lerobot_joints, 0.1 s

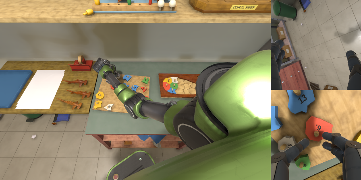R joints -8 34 64 -37 -84 -111, 692 -206 62, -1 0 -100, -46 89 0, 27, tips 0 -22 145, 12 22 147, -12 21 147. L joints 85 -12 113 0 -108 -64, 189 526 2, 59 14 -80, -72 -36 -60, 126, tips 0 75 145, 12 -74 147, -12 -74 147. Torso joints 625. Base. Head -32 56. Camera 94 -37 819, 47 -30 -83, -53 -85 0
{"right_j1.pos": -7.6, "right_j2.pos": 33.7, "right_j3.pos": 64.2, "right_j4.pos": -37.5, "right_j5.pos": -83.8, "right_j6.pos": -110.5, "right_grip.pos": 21, "right_thumb_x.pos": 0.0, "right_thumb_y.pos": -22.4, "right_thumb_z.pos": 145.3, "right_index_x.pos": 11.5, "right_index_y.pos": 21.7, "right_index_z.pos": 146.7, "right_middle_x.pos": -11.5, "right_middle_y.pos": 21.1, "right_middle_z.pos": 146.7, "left_j1.pos": 85.1, "left_j2.pos": -12.2, "left_j3.pos": 113.4, "left_j4.pos": 0.1, "left_j5.pos": -108.4, "left_j6.pos": -63.7, "left_grip.pos": 100, "left_thumb_x.pos": 0.0, "left_thumb_y.pos": 75.2, "left_thumb_z.pos": 145.4, "left_index_x.pos": 11.5, "left_index_y.pos": -74.1, "left_index_z.pos": 146.5, "left_middle_x.pos": -11.5, "left_middle_y.pos": -74.1, "left_middle_z.pos": 146.5, "t1.pos": 625.1, "forward.pos": 0.0, "left.pos": 0.0, "turn_left.pos": 0.0, "pan.pos": -31.9, "tilt.pos": 56.0}

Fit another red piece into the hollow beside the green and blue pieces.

{"right_j1.pos": -7.7, "right_j2.pos": 33.7, "right_j3.pos": 63.9, "right_j4.pos": -37.5, "right_j5.pos": -83.6, "right_j6.pos": -110.3, "right_grip.pos": 20, "right_thumb_x.pos": 0.0, "right_thumb_y.pos": -20.4, "right_thumb_z.pos": 145.3, "right_index_x.pos": 11.5, "right_index_y.pos": 19.2, "right_index_z.pos": 146.8, "right_middle_x.pos": -11.5, "right_middle_y.pos": 18.8, "right_middle_z.pos": 146.7, "left_j1.pos": 85.1, "left_j2.pos": -12.2, "left_j3.pos": 113.4, "left_j4.pos": 0.1, "left_j5.pos": -108.4, "left_j6.pos": -63.7, "left_grip.pos": 100, "left_thumb_x.pos": 0.0, "left_thumb_y.pos": 75.2, "left_thumb_z.pos": 145.4, "left_index_x.pos": 11.5, "left_index_y.pos": -74.1, "left_index_z.pos": 146.5, "left_middle_x.pos": -11.5, "left_middle_y.pos": -74.1, "left_middle_z.pos": 146.5, "t1.pos": 625.1, "forward.pos": 0.0, "left.pos": 0.0, "turn_left.pos": 0.0, "pan.pos": -31.9, "tilt.pos": 56.0}
